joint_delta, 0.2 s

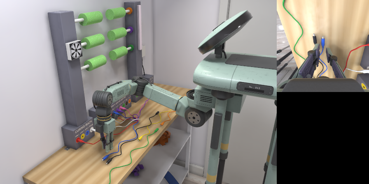R joints 7 102 -76 104 105 -100 14, 553 348 63, 0 2 -100, 100 -8 0, 20. Torso joints 580. Base. Camera -66 1091 753, 46 -79 -40, -87 -49 -3

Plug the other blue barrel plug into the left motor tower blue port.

R501496497502496502500500 B500500500
